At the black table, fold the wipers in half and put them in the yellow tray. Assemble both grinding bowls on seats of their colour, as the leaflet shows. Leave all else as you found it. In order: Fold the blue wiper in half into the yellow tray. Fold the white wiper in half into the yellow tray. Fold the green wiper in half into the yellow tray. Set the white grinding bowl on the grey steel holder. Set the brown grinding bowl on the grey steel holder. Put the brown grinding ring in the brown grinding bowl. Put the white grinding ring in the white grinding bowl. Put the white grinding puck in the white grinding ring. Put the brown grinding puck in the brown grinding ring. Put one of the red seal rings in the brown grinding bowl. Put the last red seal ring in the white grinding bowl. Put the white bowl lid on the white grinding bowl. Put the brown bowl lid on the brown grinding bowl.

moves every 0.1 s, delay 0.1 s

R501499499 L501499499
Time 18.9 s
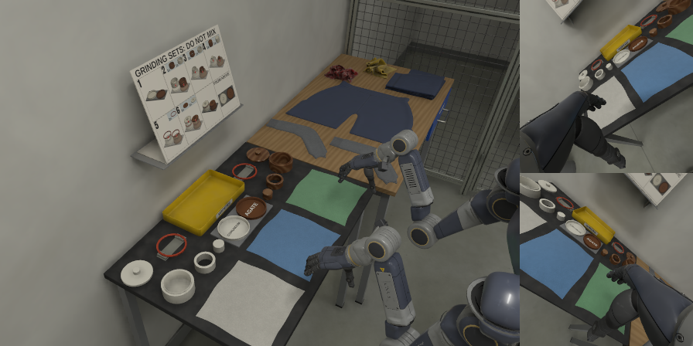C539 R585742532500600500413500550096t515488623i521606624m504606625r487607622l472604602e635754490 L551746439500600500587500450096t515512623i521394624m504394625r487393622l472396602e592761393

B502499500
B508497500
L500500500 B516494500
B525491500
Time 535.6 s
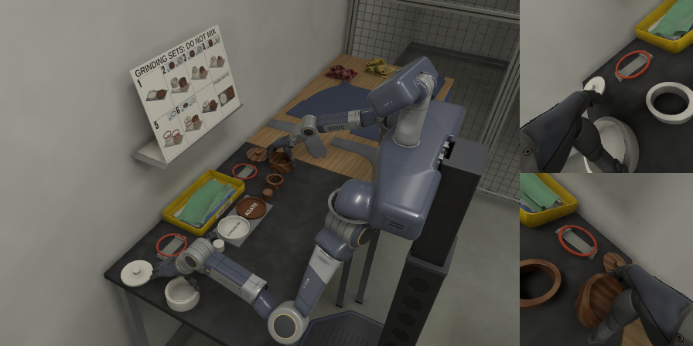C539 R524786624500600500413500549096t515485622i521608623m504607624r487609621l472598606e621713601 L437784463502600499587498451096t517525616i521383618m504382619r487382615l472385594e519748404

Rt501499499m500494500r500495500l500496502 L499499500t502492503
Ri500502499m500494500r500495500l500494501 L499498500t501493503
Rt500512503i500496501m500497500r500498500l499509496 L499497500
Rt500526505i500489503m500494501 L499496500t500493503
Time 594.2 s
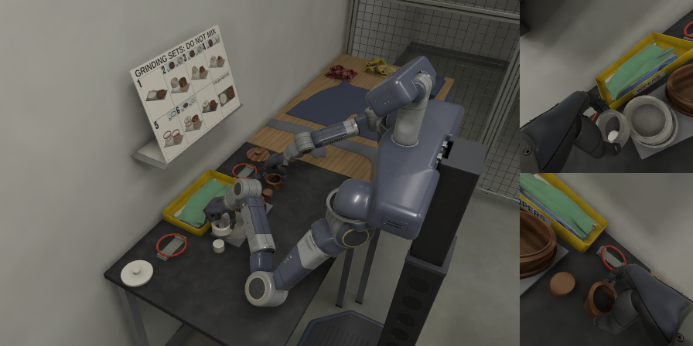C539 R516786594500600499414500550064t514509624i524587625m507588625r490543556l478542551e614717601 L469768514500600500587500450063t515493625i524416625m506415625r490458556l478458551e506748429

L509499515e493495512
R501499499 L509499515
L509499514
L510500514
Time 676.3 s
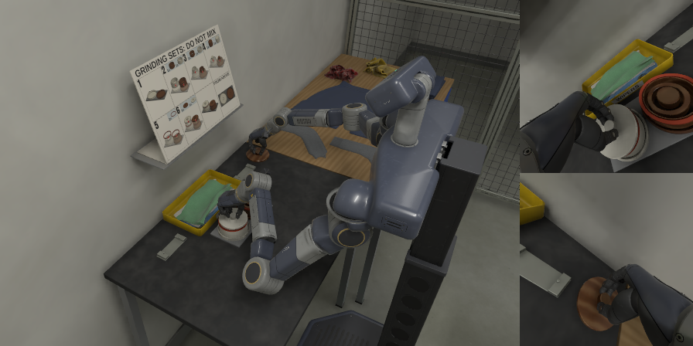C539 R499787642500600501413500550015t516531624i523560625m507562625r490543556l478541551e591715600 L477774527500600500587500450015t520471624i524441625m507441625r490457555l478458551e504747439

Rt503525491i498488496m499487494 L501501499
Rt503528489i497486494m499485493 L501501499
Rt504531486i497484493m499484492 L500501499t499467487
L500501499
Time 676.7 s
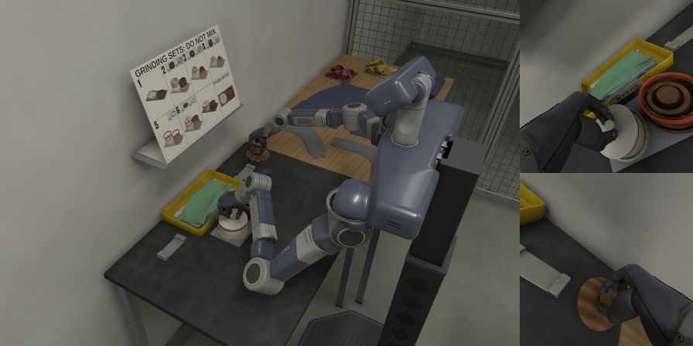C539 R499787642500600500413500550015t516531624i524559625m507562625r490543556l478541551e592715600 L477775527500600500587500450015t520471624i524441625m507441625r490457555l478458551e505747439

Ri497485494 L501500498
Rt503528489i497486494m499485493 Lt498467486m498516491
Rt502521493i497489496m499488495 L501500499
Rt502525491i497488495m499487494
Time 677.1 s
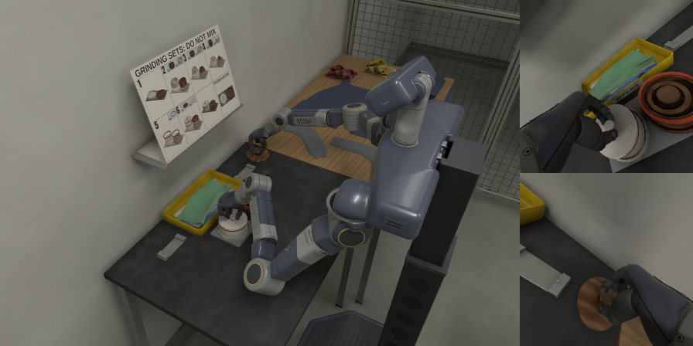C539 R499787642500600501413500550015t516531624i525559625m507562625r490543556l478541551e591715600 L477775527500600500587500450015t519470625i524441625m505441625r490457555l478458551e505748438

Rt503528489i496486494m499485493 L500500498500499500500t500469487m502514493
Rt503531486i497485493m499484492 L500500498
Rt503531487 L500498499500500500500
Ri497485494 Lt499469487m501516492
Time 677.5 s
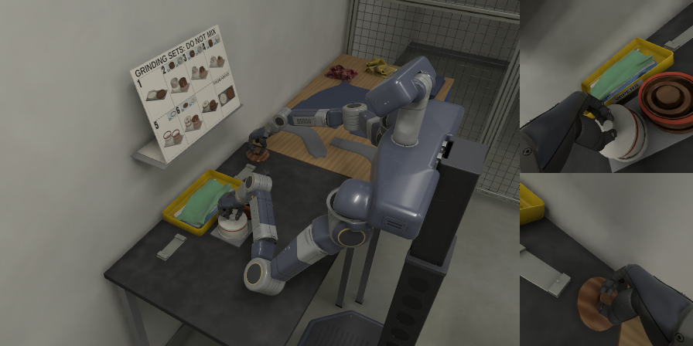C539 R499787642500600500413500550015t516531624i524559625m507562625r490543556l478541551e591715600 L477775527500600500587500451014t517470624i524441625m504440625r490457555l478458551e505748439

Ri496485494
hold
Lt498469487m499518491
L501499499
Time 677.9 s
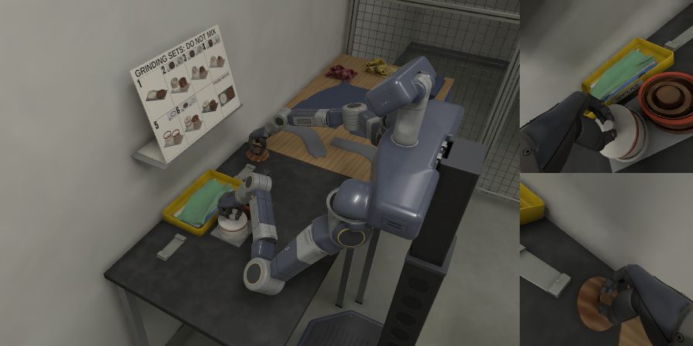C539 R499787642500600500413500550015t516531624i523560625m507562625r490543556l478541551e591715600 L477775527500600500587500451014t517470624i524441625m506440625r490457555l478458551e505747439

L501500498t498472489i498512495m500516491
L500500498t499487496i499506498m501507497
Lt501500500i500499500m501500500
Lt500502500i499498500m499498500
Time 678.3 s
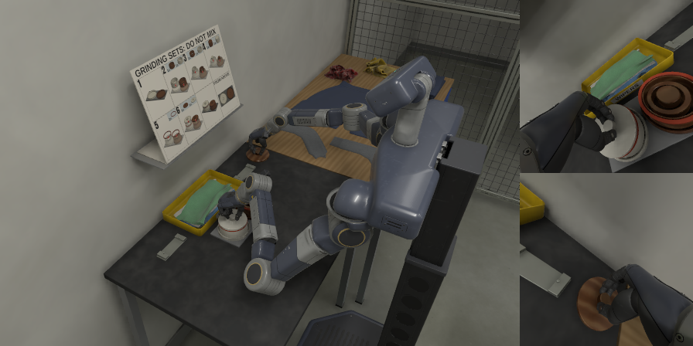C539 R499787642500600500413500550015t516531624i523560625m507562625r490543556l478541551e591715600 L477775527500600500587500451015t517471624i525441625m506439625r490457555l478458551e505748439

Lt500502500i499497500m500497500
Lt500503500i500496500m500496500
Lt499508500i500489500m500491500r500501502l500501501
Lt498515499i500485500m500487500r500502506l501502505
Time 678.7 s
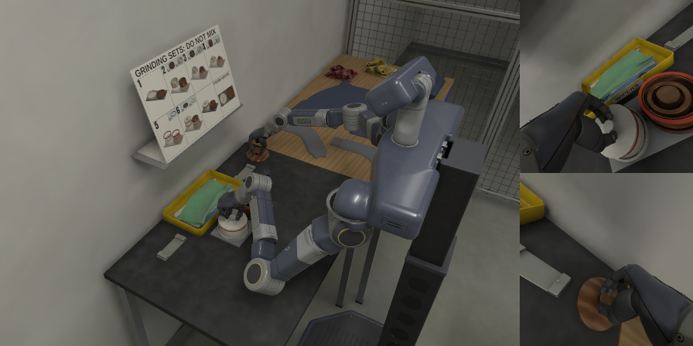C539 R499787642500600500413500550015t516531624i523560625m507562625r490543556l478541551e591716600 L477775527500600500587500450023t517474624i525436625m506435625r490457556l478458551e505748439

Lt498515499i499488500r500501504l500501503
Lt499507500m501494500r500502504l501501505
Lt500499500r500501505l501501504
Lt500496501
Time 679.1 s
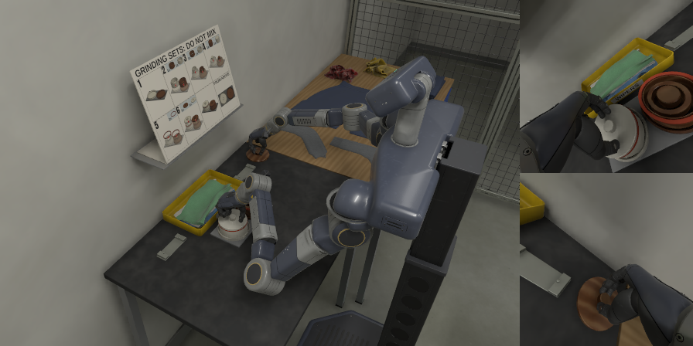C539 R499787642500600500413500550015t516531624i523560625m507562625r490543556l478541551e591716600 L477775527500600500587500450050t515488624i524423625m506423625r490460561l478460556e505748439

Li500499500r500499503l500500502
R501498499 Lt500498500r500500502l500500501
Li500501500r500500501
R500497499t503530487i498485494 Li500501500
R500495499t502522492i498489496m499488494
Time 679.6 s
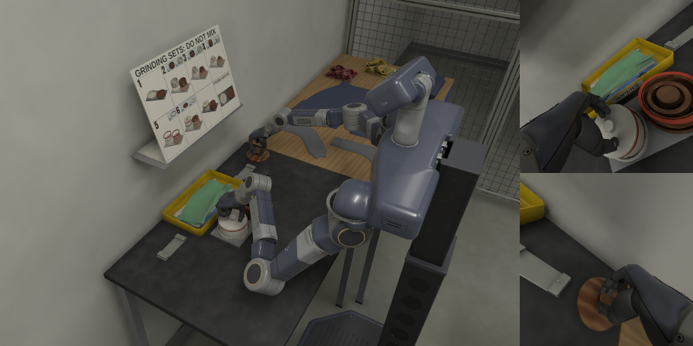C539 R499787642500600500413500550015t516531624i523560625m507562625r490543556l478541551e591715600 L477775527500600500587500450046t515484624i524423625m507423625r490460566l479461559e505748439

R500494498
R500493498t502526490i497488495m498486493
R501493498t502529488i497486495m498484493 L501497498
R501494499t503531487i497485494m499483492 L501493498
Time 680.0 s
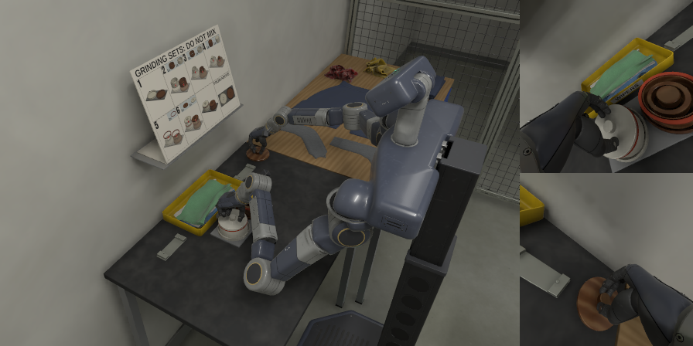C539 R499786642500600500413500550015t516531624i524560625m506562625r490543556l478541551e592715600 L477775527500600500587500450046t515484624i524423625m507423625r490460566l479461559e505748439

R500494499 L500491499
R500494498 L500491499
R500495498 L500491499
L501491499
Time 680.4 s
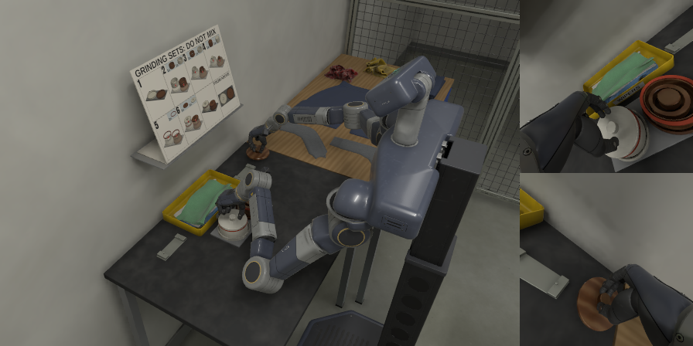C539 R499784642500600500413500550015t516531624i523560625m506562625r490543556l478541551e592714600 L477771527500600500587500450046t515484624i524423625m507423625r490460566l479461559e504747439

R501497498 L501494498
L501497498
hold
hold
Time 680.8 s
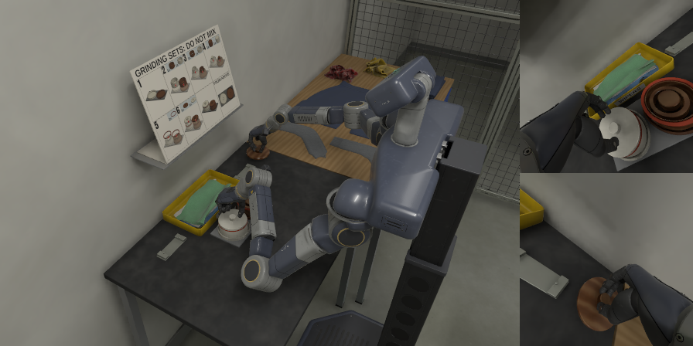C539 R499784642500600500413500550015t516531624i523560625m506562625r490543556l478541551e592714600 L477769527500600500587500450046t515484624i524423625m507423625r490460566l479461559e503746440

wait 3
R500497498
hold
hold
R501496494t502531487 L499496494
R503493490 L498493488
R504491486499500500500 L497489482501500500500
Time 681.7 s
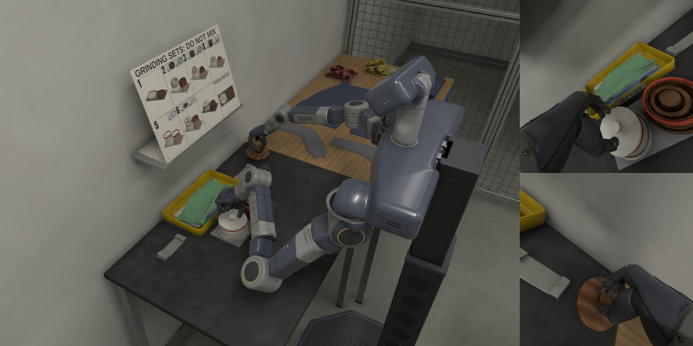C539 R499783641500600500413500550015t515531624i523560625m506562625r490543556l478541551e593714600 L476769526500600500587500450046t515484624i524423625m507423625r490460566l479461559e503746439

R504489484 L497487478
R504490480 L496487475e500499483
R504491478 L496488473e501499481
R504493477 L496489471e504501481
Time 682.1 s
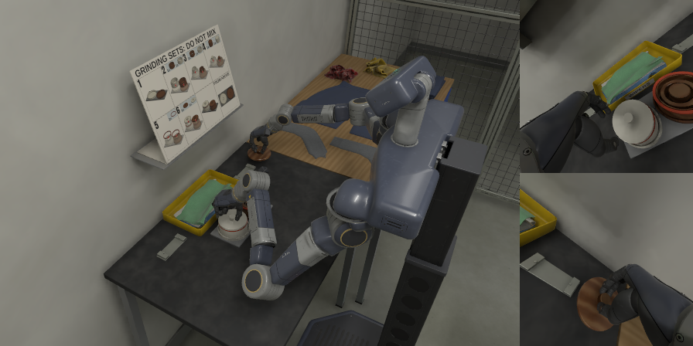C539 R500780633500600499413500550015t515531624i523560625m506562625r490543556l478541551e597711602 L475763517500600501587501450046t515484624i524423625m507423625r490460566l479461559e504746433

R504493478 L496492471e506502481
R504494477 L496493472
R503494477e505495501 L496494471
R503494476e503495501 L496495471
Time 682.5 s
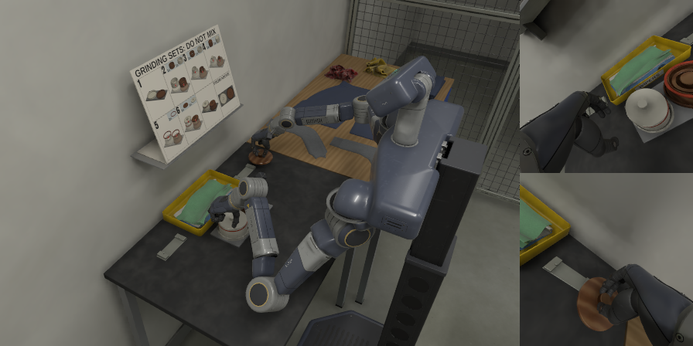C539 R502777624500600500413500550015t515531624i523560625m506562625r490543556l478541551e601709603 L473760504500600501587501450046t515484624i524423625m507423625r490460566l479461559e507747424

R503494476500500500500e503496501 L496495471
R502494477e501497501 L496495470
R501494477e500496501 L496496470
R501494477 L497497470
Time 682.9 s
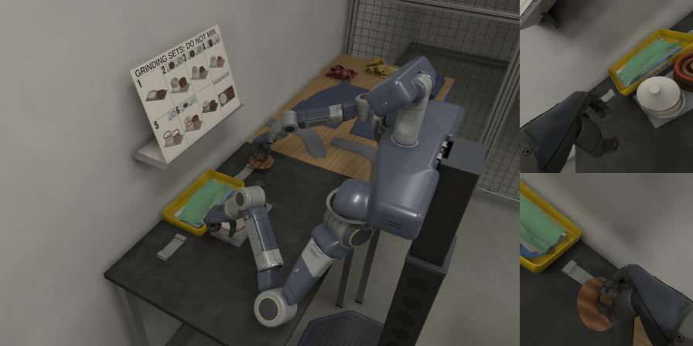C539 R503775614500600500413500550015t515531624i523560625m506562625r490543556l478541551e603707604 L471758492500600501587500450046t515484624i524423625m507423625r490460566l479461559e512749416

R501494477 L497497470
R501493477 L497497469
R501493477 L497497469
R501493477 L497498472
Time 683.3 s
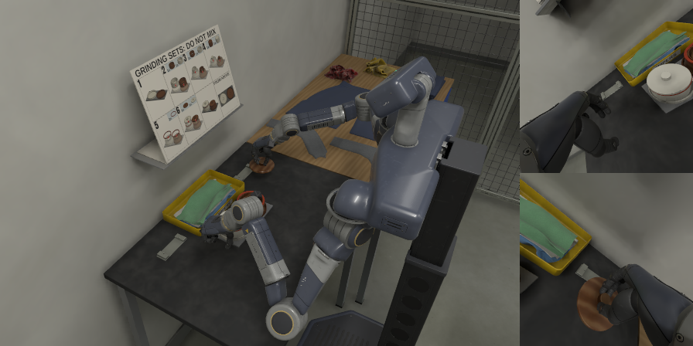C539 R503773604500600500413500550015t515531624i523560625m506562625r490543556l478541551e603707604 L469757478500600501587501450046t515484624i524423625m507423625r490460566l479461559e519751408

R501494477e495498500 L498499476e512499488
R500494477e494497500 L499499482
R500494477e491499499 L499499487
R499494477e491500499 L500500493
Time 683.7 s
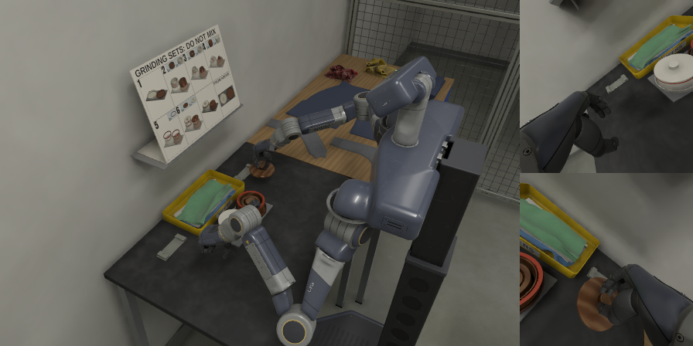C539 R503771594500600500413500550015t515531624i523560625m506562625r490543556l478541551e602706604 L468756469500600501587500450046t515484624i524423625m507423625r490460566l479461559e525752403

R498494477e490499499
R498496478e490500499
R498496478e489502498
R497497477t501530487e488501498
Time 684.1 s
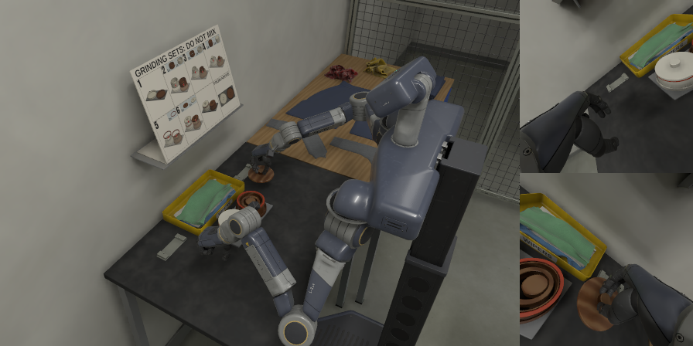C539 R502770584500600500413500550015t515531624i523560625m506562625r490543556l478541551e598706603 L468757468500600500587500450046t515484624i524423625m507423625r490460566l479461559e526752403

R497498478
R497499478
R496498478
R495498478
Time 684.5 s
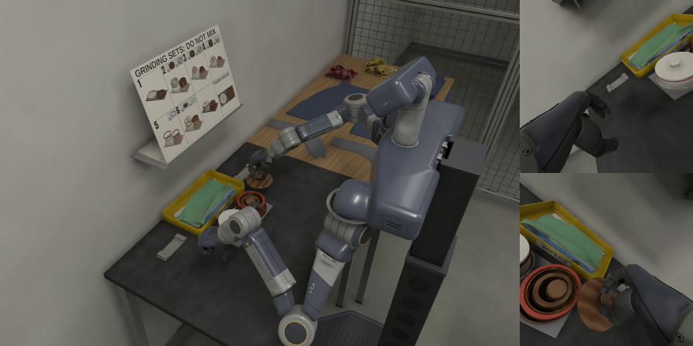C539 R500769575500600500413500550015t514531624i523559625m506562625r490543556l478541551e592707602 L468757468500600500587500450046t515484624i524423625m507423625r490460566l479461559e526752403

R495498477e481501494 L501499499
R494498477e481500494
R494499478e482500494
R493499479
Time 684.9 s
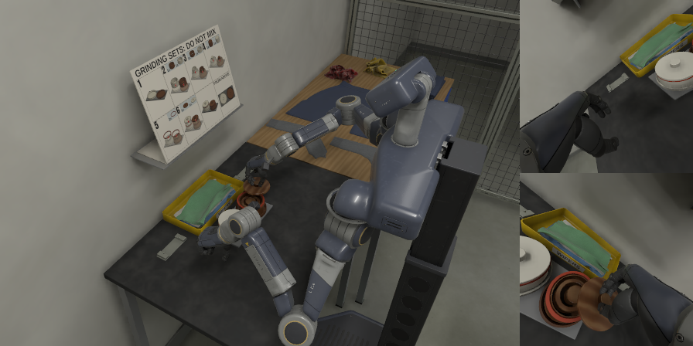C539 R497769565500600500413500550015t514531624i523559625m506562625r490543556l478541551e585708600 L468757468500600500587500450046t515484624i524423625m507423625r490460566l479461559e526752403

R493499480
R493500482
R493502485t504531487
R495502489
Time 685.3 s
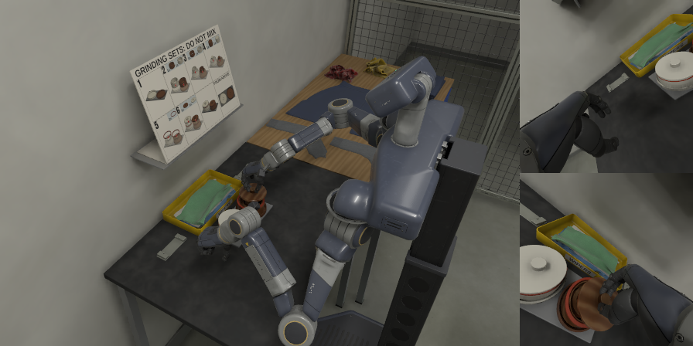C539 R494770557500600500413500550015t514531624i523559625m506562625r490543556l478541551e577710596 L468757468500600500587500450046t515484624i524423625m507423625r490460566l479461559e526752403

R497501492
R499499496500500501500
hold
hold
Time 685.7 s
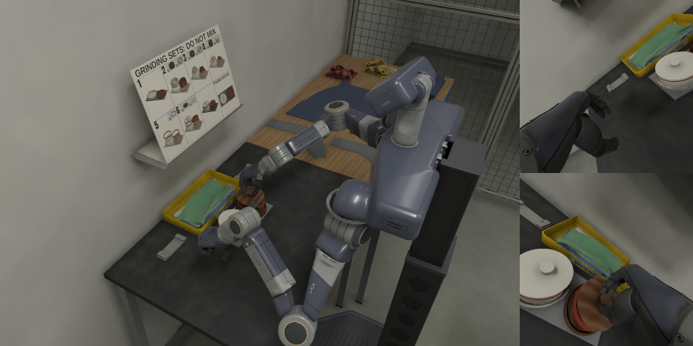C539 R492770554500600500413500550015t514531624i523559625m506562625r490543556l478541551e574711594 L468757468500600500587500450046t515484624i524423625m507423625r490460566l479461559e526752403

R501499500
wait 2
R502499501
L502499501
R501499501
hold
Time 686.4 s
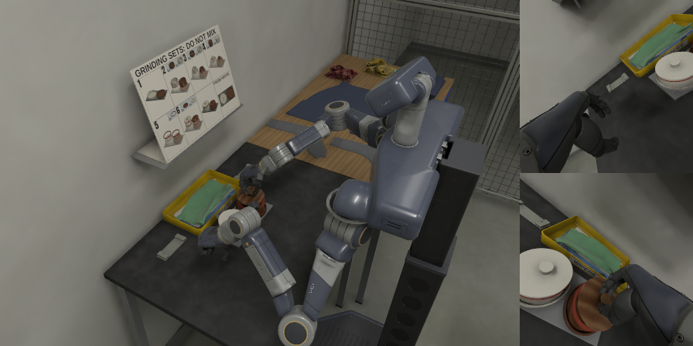C539 R492771554500600500413500550015t514531624i523559625m506562625r490543556l478541551e574711594 L468757468500600500587500450046t515484624i524423625m507423625r490460566l479461559e526752403

hold
hold
R502499500
R502500500
R502501499
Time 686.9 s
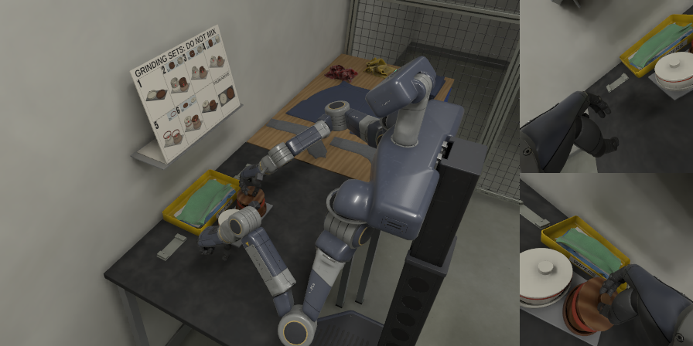C539 R492771554500600500413500550015t514531624i523559625m506562625r490543556l478541551e575711594 L468756468500600500587500450046t515484624i524423625m507423625r490460566l479461559e526752403

R501501499501500499500
R501501499e496496499
R501501500
R501501500
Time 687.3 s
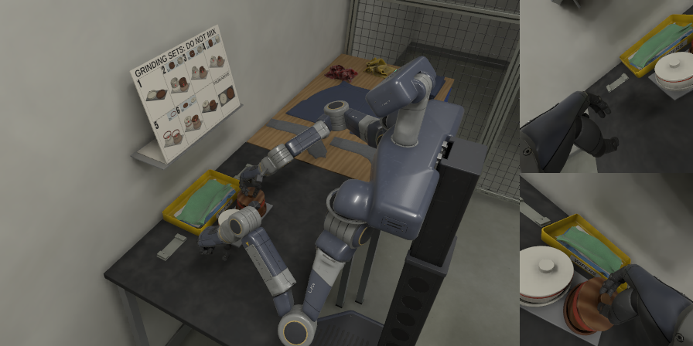C539 R492772554501600500413500550015t514531624i523559625m506562625r490543556l478541551e574711594 L468756468500600500587500450046t515484624i524423625m507423625r490460566l479461559e526752403

R501501500
R501501500
R502501500
R502501499
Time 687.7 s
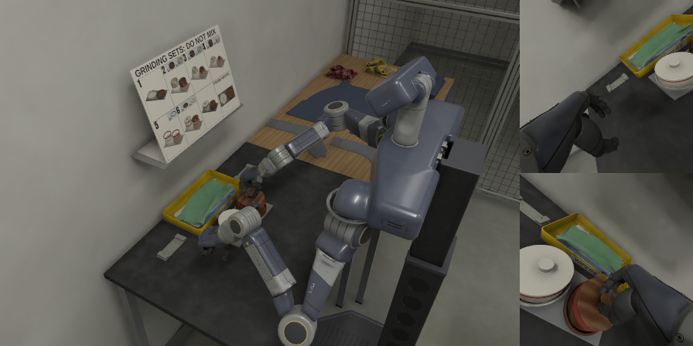C539 R492773554501600500413500550015t514531624i523559625m506562625r490543556l478541551e574711594 L468756468500600500587500450046t515484624i524423625m507423625r490460566l479461559e526752403

R501501499
R501501500t505531487m499482491
R501501500
R501501500
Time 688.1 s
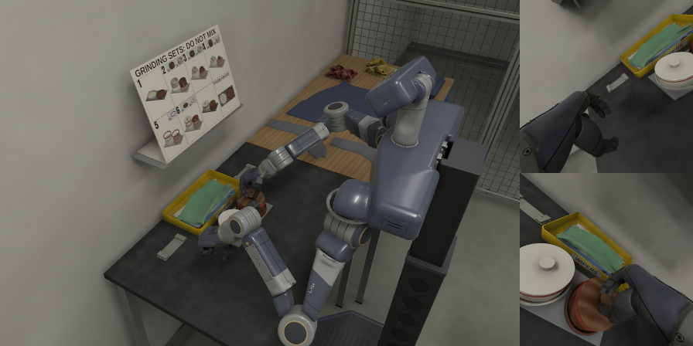C539 R492774554501600500413500550015t515531624i523559625m505562625r490543556l478541551e574712594 L468756468500600500587500450046t515484624i524423625m507423625r490460566l479461559e526752403

R501501500
R501501500
R501501500 L501500500
hold
R501499500 L501499500
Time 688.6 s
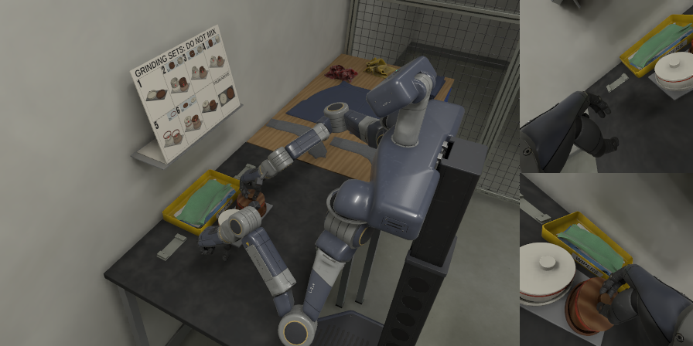C539 R492775554500600500413500550015t516531624i523559625m504561625r490543556l478541551e574712593 L468757468500600500587500450046t515484624i524423625m507423625r490460566l479461559e526752403

hold
Rt502531487
hold
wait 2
Rt501521493i499490497m501489495 L501499498t500506500i500494500m500494500
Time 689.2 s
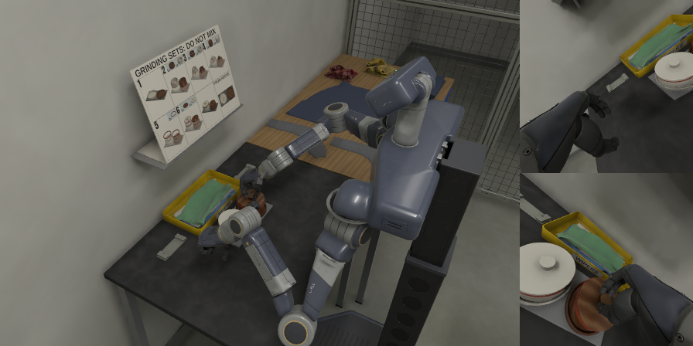C539 R492775554501600500413500550015t516531624i523559625m504561625r490543556l478541551e574712593 L468756468500600500587500450046t515484624i524423625m507423625r490460566l479461559e526752403

Rt500505499i500498499m500497499 L501499497t500515500i500485500m500486500
Rt500499500i500501500m500501500 L502499495t500522500i500478500m500479500
R501500500t500498500i499502500m499502500 L502499494t500521499i500481499m500478500
Rt500497500i499503500m500503500 L501499493t500514498
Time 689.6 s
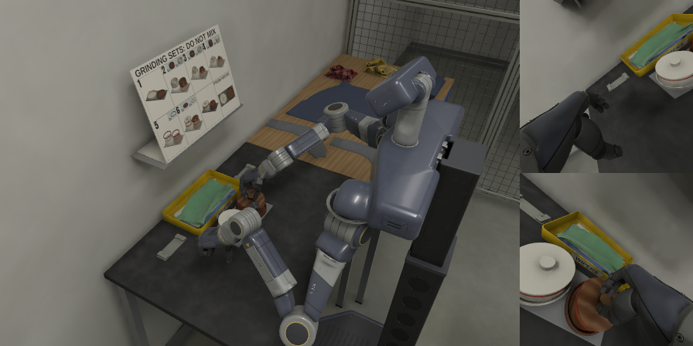C539 R492775554501600500413500550018t516529624i523561625m504562625r490543556l478541551e574712593 L468756467500600500587500450083t515502625i524403626m507404626r490460566l479461559e527752403

Rt500495500i500506500m500505500r500499501l500500501 L501498493i500495499
Rt500486500i500515500m501514500r500498504l500500503 L502498493i500496499
R501499500t499476499i501521500m501521500l500499503 L502498493t500501500
R501494500t499467497i501525500m501524500r500499506l501498505 L501499493
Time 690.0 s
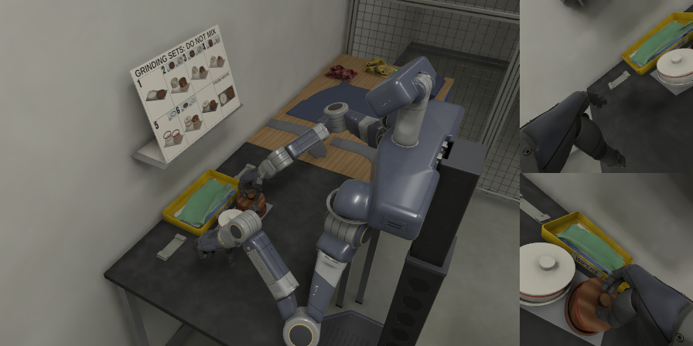C539 R492775554501600500413500550039t516520624i523572625m504573625r490541558l478541553e574712594 L468756464500600501587500450096t515512623i524395624m507394625r490460566l479461559e528752402

R501487500500500501500t500469497i501527500m501525500r500499505l501499503 L501499492
R502482500t500483499i500521499m501521500r500500504 L502499492
R504480501t500496501r500500502l500500502 L502498493
R508480505t500501501r500500502 L501498492
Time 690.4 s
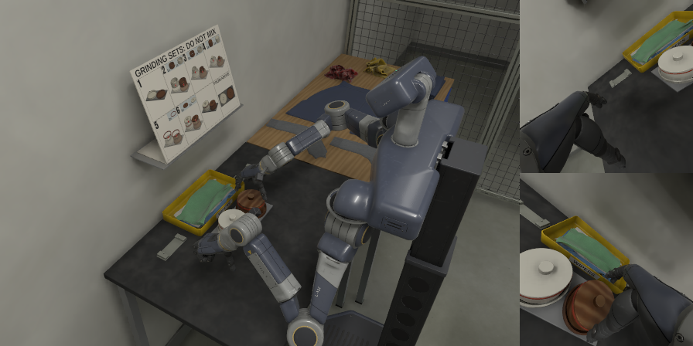C539 R493769554500600500413500550096t515486622i524605625m506604626r490541564l478540557e574711594 L468756460500600501587500450096t515512623i524394624m507394625r490460566l479461559e531753401

R514482509l500500502e513489509 L501498492
R521484513e521489512 L502499493
R526486516r500500501l501500501e527490513 L502499493
R528488516 L502498493
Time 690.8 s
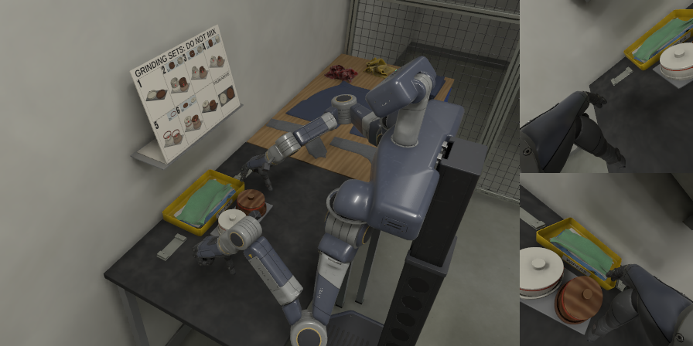C539 R499762559500600500413499550096t515487623i524606624m506606625r490540566l478540559e580706598 L468755457500600501587500450096t515512623i524394624m507394625r490460566l479461559e532753400

R527491515l501499501 L501498493
R526493514 L501498493
R525494513 L501499492
R524495513e530495506 L501499492
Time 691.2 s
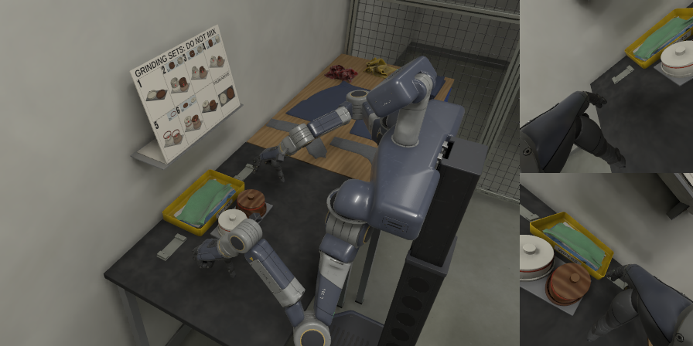C539 R511758566499600500413499550096t515487623i524606624m506606625r490540566l479539560e594704603 L469755454500600501587500450096t515512623i524394624m507394625r490460566l479461559e534753399

R524495513e531494505 L501498492
R525495513e532495503 L501498492
R526495513e533495501 L501499492
R526496513e535494500 L502499492
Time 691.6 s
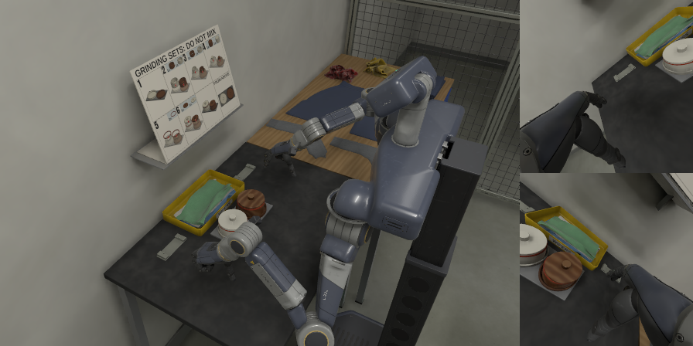C539 R521756572499600500413499550096t515487623i524606624m506606625r490540566l479539560e608702604 L469754450500600501587500450096t515512623i524394624m507394625r490460566l479461559e536753398

R526497513 L502499493
R526497513 L501499493
R527497513499500500500 L501499492
R525498511 L501498493
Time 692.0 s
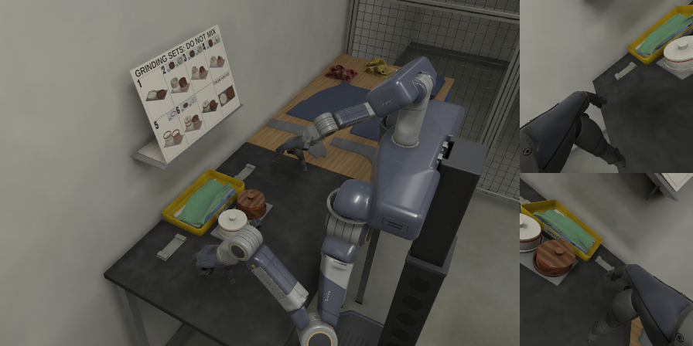C539 R532754578499600500413499550096t515487623i524606624m506606625r490540566l479539560e623700603 L469754447500600500587500450096t515512623i524394624m507394625r490460566l479461559e537753397

R521499509 L501498494
R516499507e520494493 L501499495
R512499505 L501500496
hold
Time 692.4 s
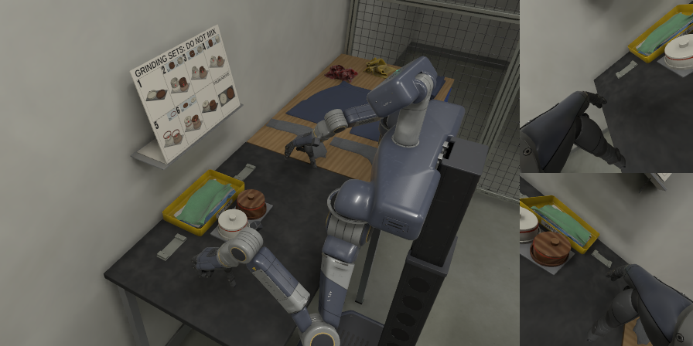C539 R541754582499600500413499550096t515487623i524606624m506606625r490540566l479539560e637699599 L469754445500600500587500450096t515512623i524394624m507394625r490460566l479461559e538753397

R502500500
hold
hold
hold
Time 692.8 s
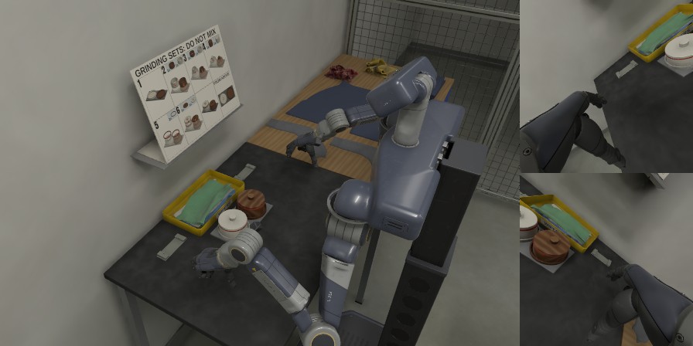C539 R542754582499600500413500550096t515487623i524606624m506606625r490540566l479539560e639698599 L469754445500600500587500450096t515512623i524394624m507394625r490460566l479461559e538753397

hold
hold
hold
hold
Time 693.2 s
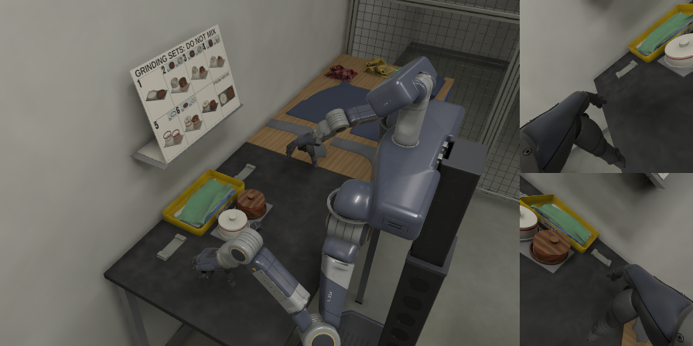C539 R542754582499600500413500550096t515487623i524606624m506606625r490540566l479539560e639698599 L469754445500600500587500450096t515512623i524394624m507394625r490460566l479461559e538753397

done
